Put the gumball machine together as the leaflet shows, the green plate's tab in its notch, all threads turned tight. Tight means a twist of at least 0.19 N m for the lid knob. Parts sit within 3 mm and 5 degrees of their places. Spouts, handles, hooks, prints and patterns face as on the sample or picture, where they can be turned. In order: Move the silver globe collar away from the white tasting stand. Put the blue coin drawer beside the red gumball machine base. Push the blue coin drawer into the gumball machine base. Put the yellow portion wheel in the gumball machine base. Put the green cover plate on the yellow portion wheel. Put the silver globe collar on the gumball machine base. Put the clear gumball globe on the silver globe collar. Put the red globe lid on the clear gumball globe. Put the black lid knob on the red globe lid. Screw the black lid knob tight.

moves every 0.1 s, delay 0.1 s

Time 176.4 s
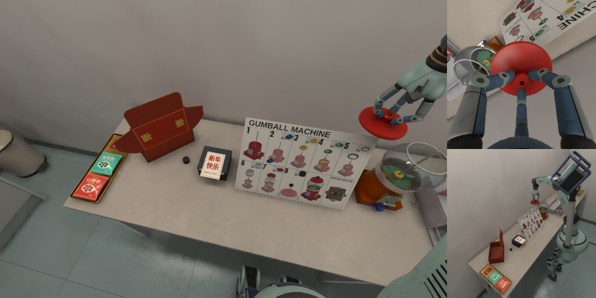C556 R617594339500600500476500597028t500479646i519511646m481511646e574518265

R538497483500497499500
R528498485500496500500
R517500489500497500500
R508500494500498499500
R503499498
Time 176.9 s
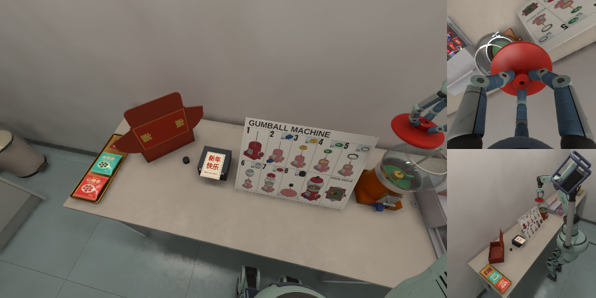C556 R634593331499600500471500596028t500479646i519511646m481511646e580520264

hold
hold
hold
R509501492
R519501485
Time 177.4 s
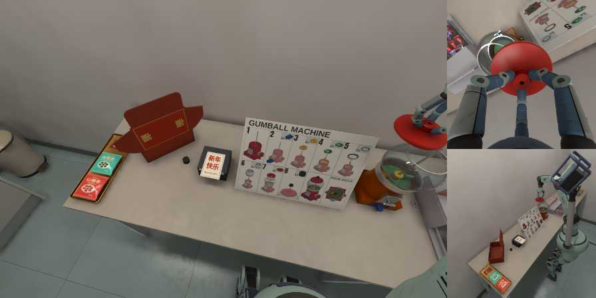C556 R636593330500600500470500595028t500479646i519511646m482511646e581519264

R528502479
R530503478
R523505483
R514508489500500500500
R506511495m515490492
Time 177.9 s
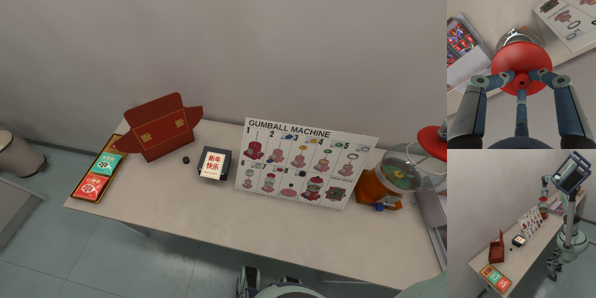C556 R648595321500600500470500595028t500479646i519511646m482511646e586520261

R502513498
R500512500
R500508500
R500504500
hold
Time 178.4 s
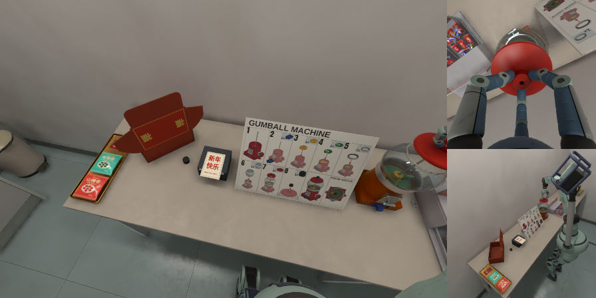C556 R650601320500600500470500595028t500479646i519511646m481511646e587521262

hold
hold
R500510500
R500520500i483490490
R500522500
R500516500
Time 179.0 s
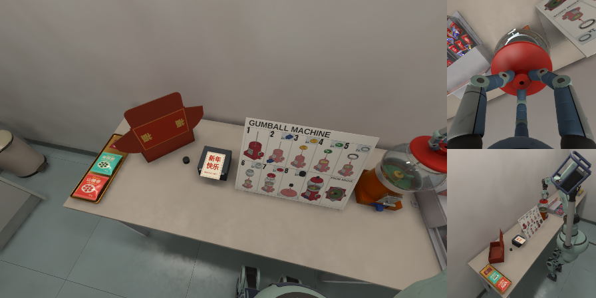C556 R650605320500600500470500595028t500479646i519511646m481511646e588522262

R499509500
hold
hold
Ri484489491
Rt500510496i488492494m512493494
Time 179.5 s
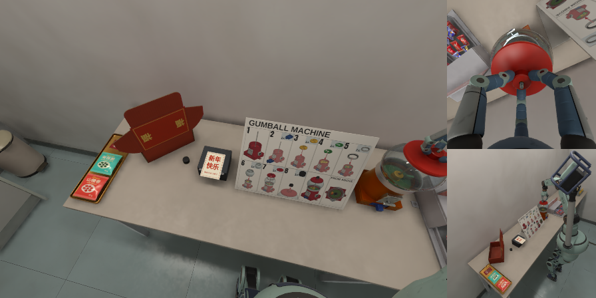C556 R649610320500600500470500595028t500478646i519511646m481511646e588522263

Rt500503499i496497499m504498499
Rt500499500i501501500m499501500
Rt500497500i502502500m497502500
Rt500497500i503502500m497502500
hold
Rt500498500
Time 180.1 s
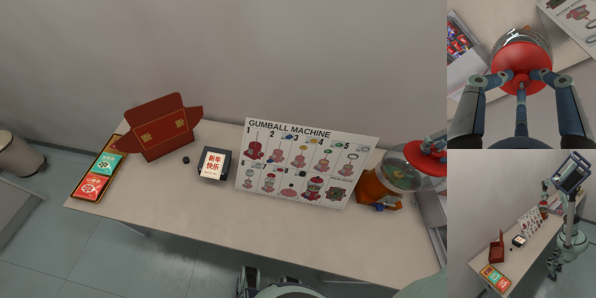C556 R649610320500600500470500595035t500475646i522513646m478513646e588522263

Rt500498500m499501500
Ri501500500m499501500
Rm499501500
Rt500499500i501501500
hold
Rm499500500
Ri501500500
hold
R500497500t500498500i502501500m498501500
R501487500
R500476500
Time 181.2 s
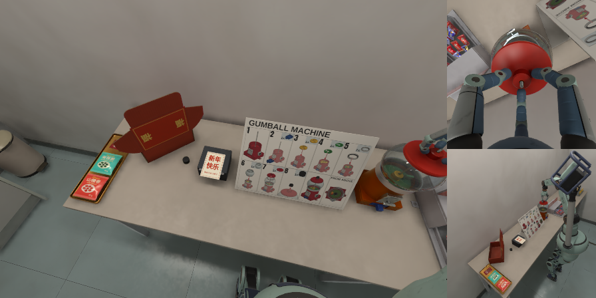C556 R649609320500600500470500595042t500471646i525514646m475514646e588522263

R498469500
R495468500
R487468502
R478471503
R469480504
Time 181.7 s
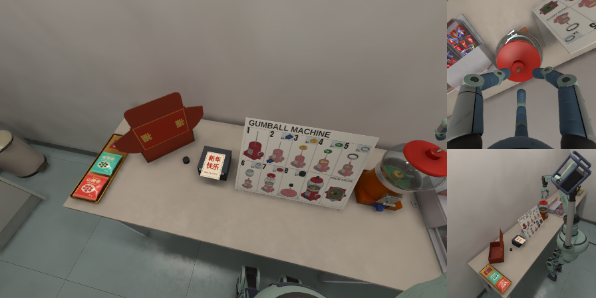C556 R645592320500600500470500595044t500470647i526515646m474515646e585519260

R462491505
R454497506
R449501507
R446504507
R446506507
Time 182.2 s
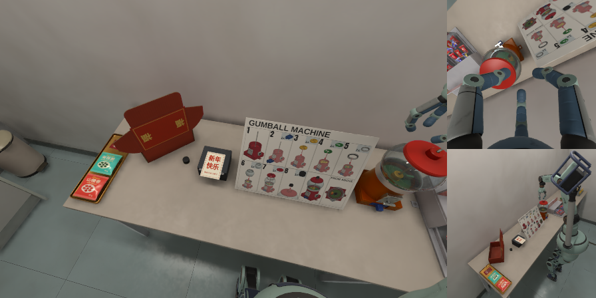C556 R622589323501600500470500595044t500470647i526515646m474515646e572512255

R446507507
R447508508
R447508508
R447508507
R447510507
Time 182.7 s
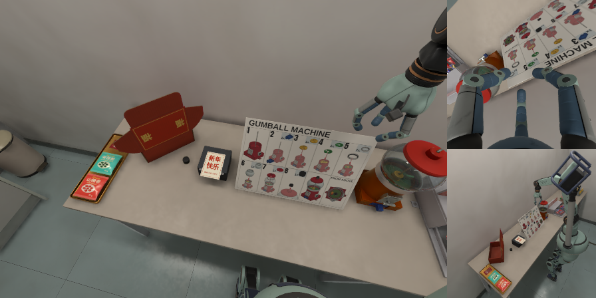C556 R593593327501600500470500595044t500470647i526515646m474515646e561508250

R446510508
R447510508
R446511507
R448511507
R447512508
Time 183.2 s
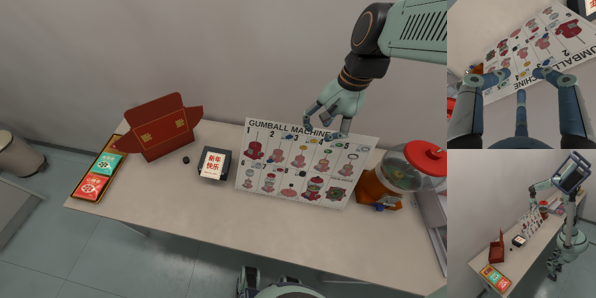C556 R563599331501600500470501595044t500470647i526515646m474515646e555507249

R447513508
R448513508501499501500
R448514509
R448515509
R448517509
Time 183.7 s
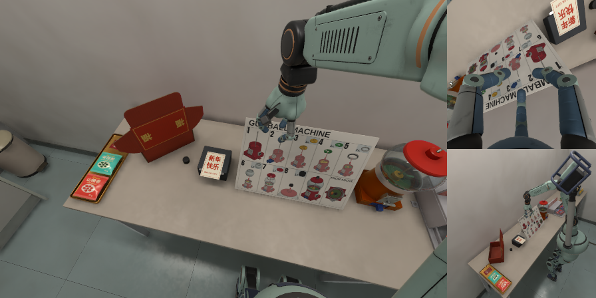C556 R535606336501600500469500595044t500470647i526515646m474515646e549509256

R449518509
R449520509
R451520510
R451522510
R451524510
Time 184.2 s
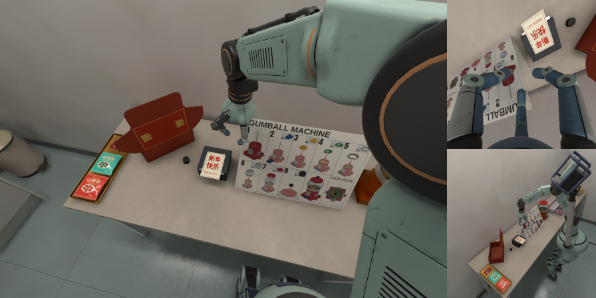C556 R507616341501600500469500595044t500470647i526515646m474515646e538516267

R453526511
R456528512
R458532512
R459534512
R461536512
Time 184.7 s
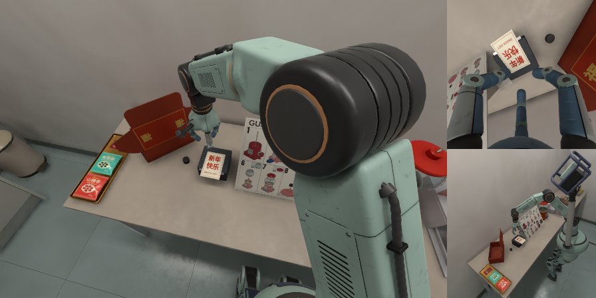C556 R482632347501600500469500595044t500470647i526515646m474515646e524529279

R463537512
R464539512
R466541512
R470543510
R477543508
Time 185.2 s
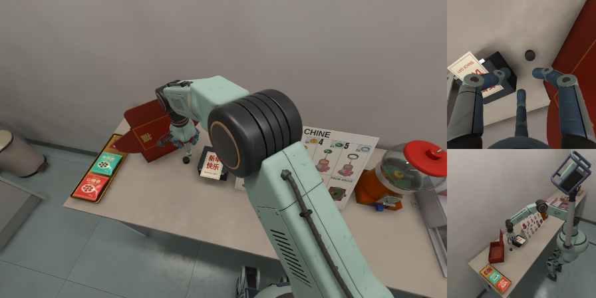C556 R462653353501600500469501595044t500470647i526515646m474515646e509550289

R487535505
R496524502
R500513500
R501505500
R500501500
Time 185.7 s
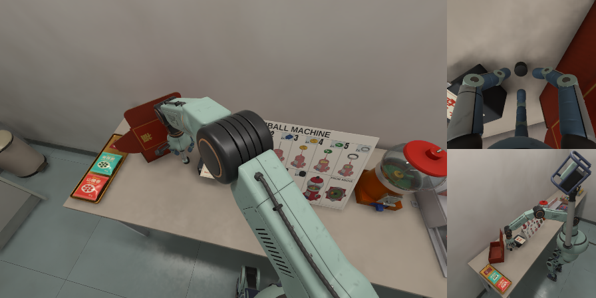C556 R457667354501600500469500595044t500470647i526515646m474515646e503564293

hold
R500500500
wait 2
R501510500
R501520500
R500523500
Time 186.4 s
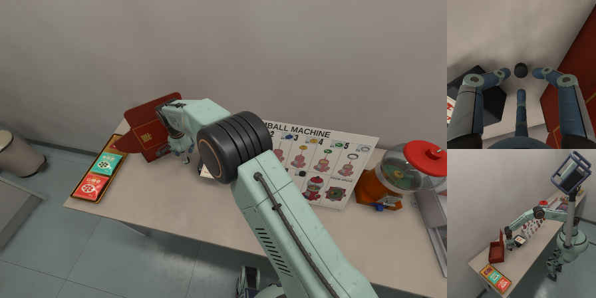C556 R458670355500600500469500595044t500470647i526515646m474515646e503565293

R500519500
R500511500
hold
hold
Rt500505500i496497500m504498500
hold
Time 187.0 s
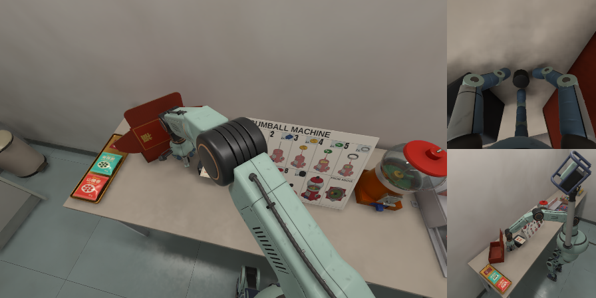C556 R458677355500600500469500595044t500470647i526515646m474515646e502570295

Rt500505500m504498500
Rt500505500i496498500m504498500
Rt500505500i496498500m504498500
Rt500505500i496498500m504498500
Rt500505500i496498500m504498500
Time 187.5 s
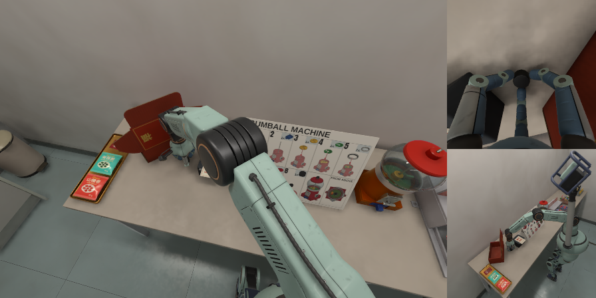C556 R458677355500600500469500595031t500478647i520512647m479512646e502570295

Rt500501500i499500500m501500500
Rt500508496i490494495m510494495
Rt500515492i480488488m520488488
Rt500521489i473484483m526484483
Rt500519490m525486484
R500498500i475485484
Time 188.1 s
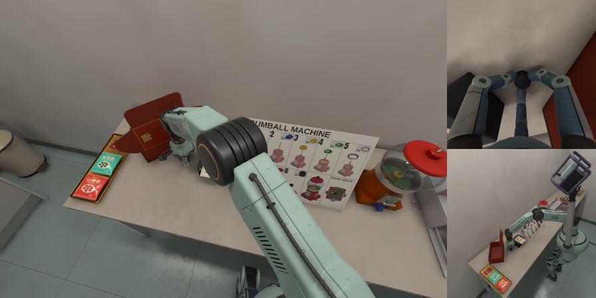C556 R458677355500600500469500595024t500482646i518510646m482510646e502570295

R500487500500499501500
R500475500500498501500m525488485
R502469499500496500500
R506467498499493499500
R515463496500491500500
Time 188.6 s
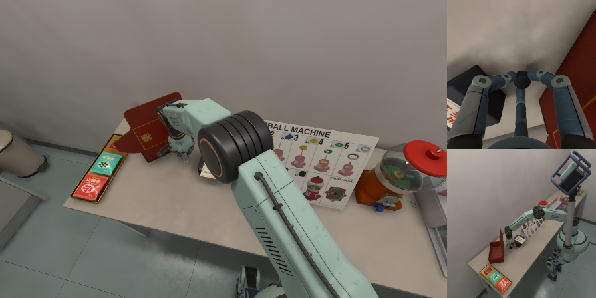C556 R458668354500600501466499594024t500482646i518510646m482509645e503563293

R525460493500490500500
R532460492499490500500
R536460491499490499500m525489485
R537461490500490499500
R539462490500490499500
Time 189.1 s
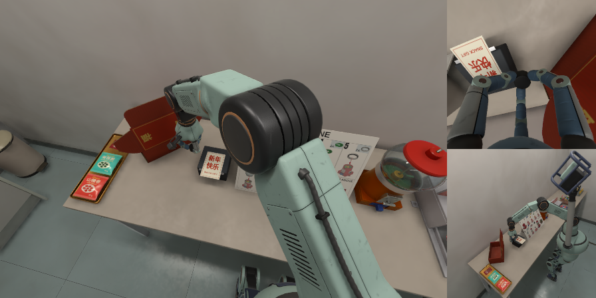C556 R471647351499600500450499586024t500482646i518510646m482509645e514543287

R540463490499490499500
R541464491499489499500
R542467491499489500500
R544470491499490500500
R545472491500490499500
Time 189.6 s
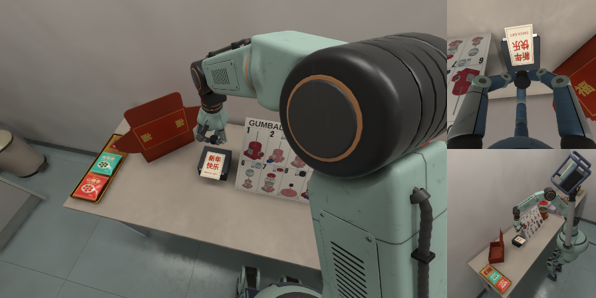C556 R493627345499600500433499574024t500482646i518510646m482510645e529525276

R547472491500489499500i474487484m525489485
R548475491499489499500
R549477492499490499500
R549478493500490499500
R549479492500490499500
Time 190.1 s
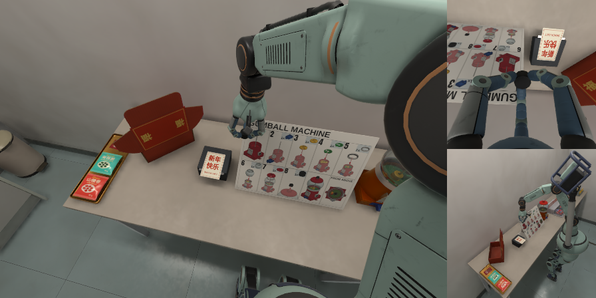C556 R519613340499600500420499560024t500482645i518510646m482510645e543514265

R550480492500490499500
R551482492499490499500
R551483492499489499500
R551484492500489499500
R551485493500490499500
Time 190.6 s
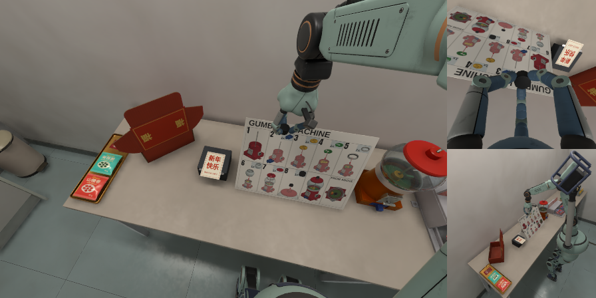C556 R546602336499600500410499543024t500482645i518510646m482510645e551509255

R552485493500490499500m526490485
R552486493499490499500
R552486493499490499500
R553487493500489499500
R552488493500489499500
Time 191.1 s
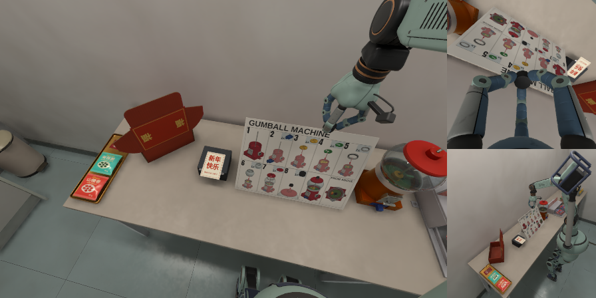C556 R575594332499600500403499524024t500482645i518510646m483510645e557508250

R553488493500490499500
R552488493500490499500
R552489493500489499500
R552490493500489499500
R552491493499490499500
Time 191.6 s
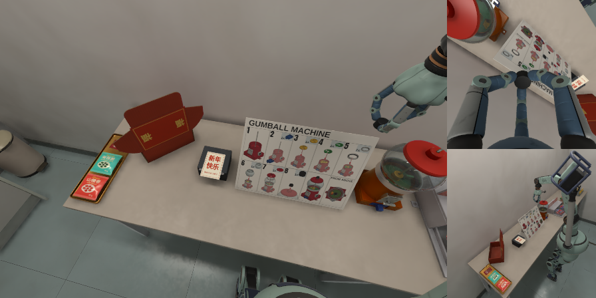C556 R604587328499600501400499504024t500482645i518510646m483510645e564509252

R553492493499490499500
R553494493500489500500
R551496493500489500500
R545502493500490499500
R537510494500491499500i473487483
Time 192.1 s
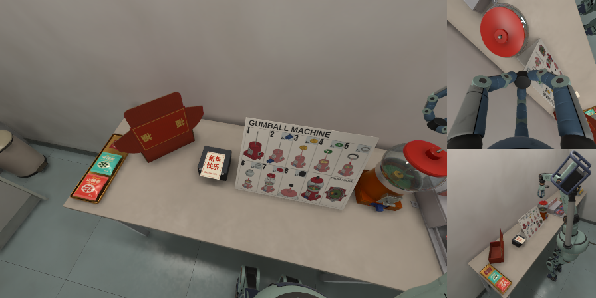C556 R633583324499600500401499484024t500482645i518510646m483510645e577515258

R529521496500492499500
R524529497500493499500
R514528498500496499500
R506522499
R501513500
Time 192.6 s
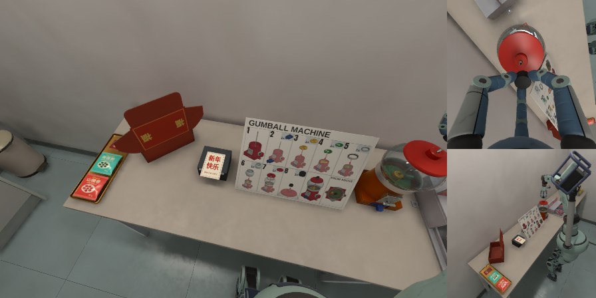C556 R647594322500600500404500471024t500482645i518510646m483510645e586520262

R500505500500500500500
hold
hold
hold
R500501500499500499500
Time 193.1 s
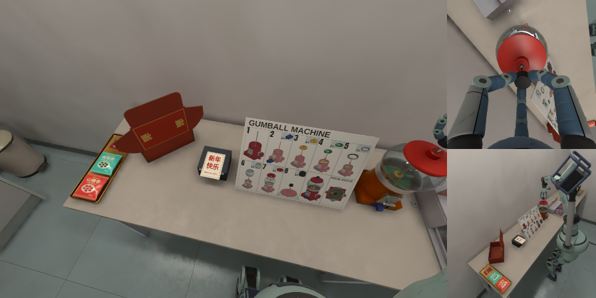C556 R648598321500600500404500470024t500482645i518510646m483510645e587521262

R501502501498500498500
R501504501497500497500
R501505501496500496500
R501505500496500496500
R501506500496500495500
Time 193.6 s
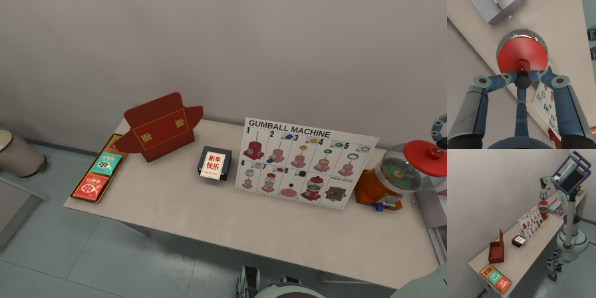C556 R649600322505600495405503470024t500482645i518510646m483510645e586522263

R500506501495500494500
R499505501495500494500t500517491i473487483m526491485
R499505501496500496500
R500505500498500498500
R502504499
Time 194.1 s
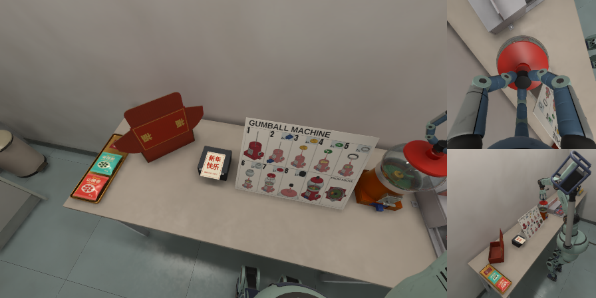C556 R649602322513598487405509470024t500483645i518511646m483511645e585522266

R503503498
R503504497
R504504497
R504504496501500501500
R505504496502500503500
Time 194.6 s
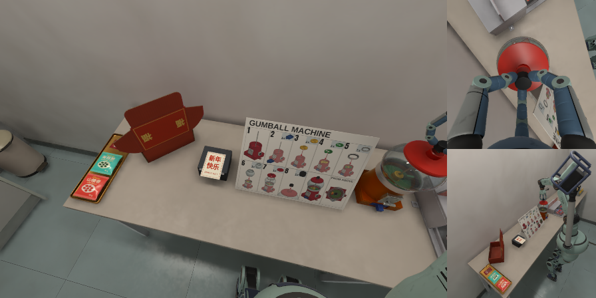C556 R650603321514598487405509470024t500484645i517512646m482512645e585522266

R500501500500500500500t500515493i473486483m527489485
R499501502499500499500
Rm528488484
R499500501
hold
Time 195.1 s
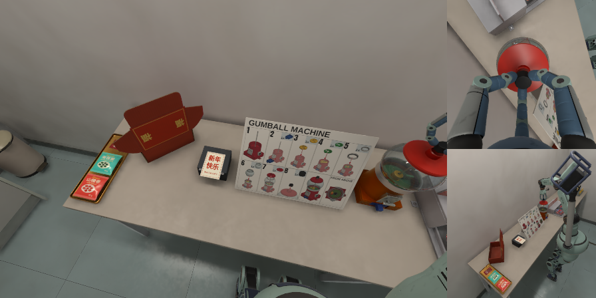C556 R650603321513598488405509470024t500483645i518511646m483512645e585522266

hold
R499502500501500501500i471488483m526489485
R499504500
R499506500
R499507500
R499506501
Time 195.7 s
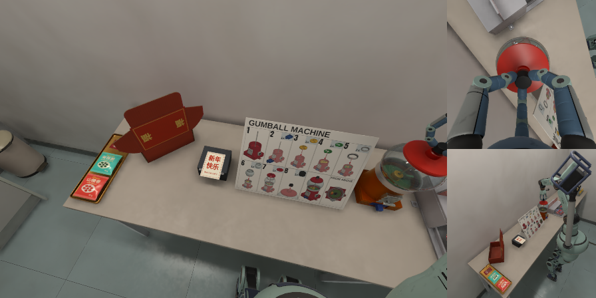C556 R649604321513598488405509470024t500483646i519511646m484511645e585522266

R499505501500500501500
Rt501516492i470489482m524490487
hold
hold
R500500501500500500500
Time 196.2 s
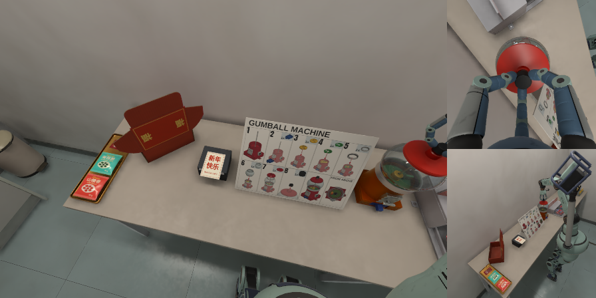C556 R650605321512599489405508470023t500482646i520510646m484510644e585523266

hold
hold
Rt501516491i469489481m523490488
R500500500
hold
hold
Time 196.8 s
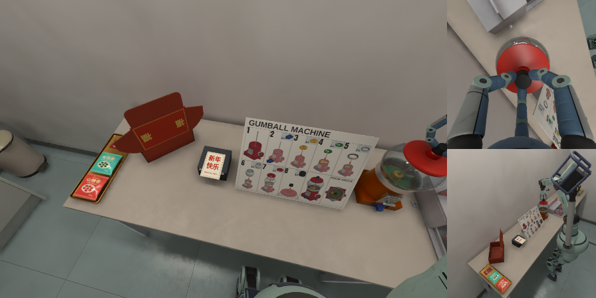C556 R650604321512599489405508470024t500482646i519511646m484510644e585522265

hold
Rt501512494i476490487m518493492
Rt500504498i491497497m506497498
Rt500499500i501500500m499500500
Rt500497500i503502500m498502500
Rt500497500m498502500
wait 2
Rt500498500i499500500
Rt500497500m499500501
Rm498500501
hold
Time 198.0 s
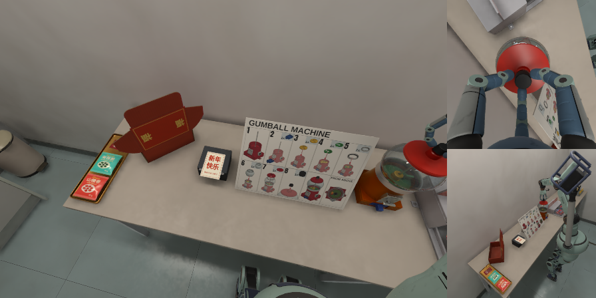C556 R650604321512599489405508470033t500476646i522512647m481512645e585522265

R499502500502500502500m498500501
R498504500504500505500
R499503499506500507500
R500502498507500508500
R500500498506500506500
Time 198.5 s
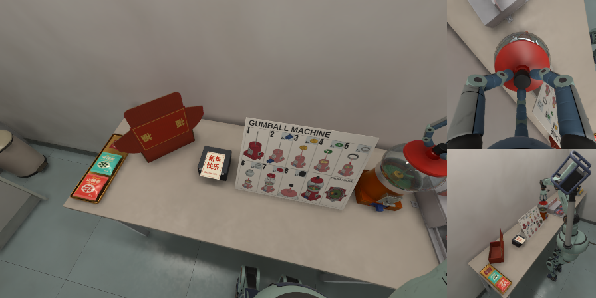C556 R649606321505600495405503470034t500475646i522512647m479512646e586522264

R500500499505500504500
R500500500
R500500499501500501500t500499501
hold
R500500500
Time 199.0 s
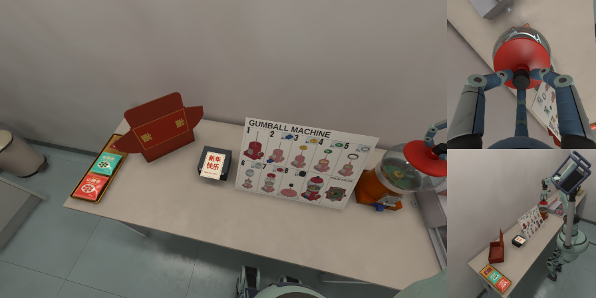C556 R649606320499600501405500470034t500475646i522512647m479512646e588522262

R500500500500498500500
R500500500500488500500
R500500500500480500500
R500500500500485500500
hold
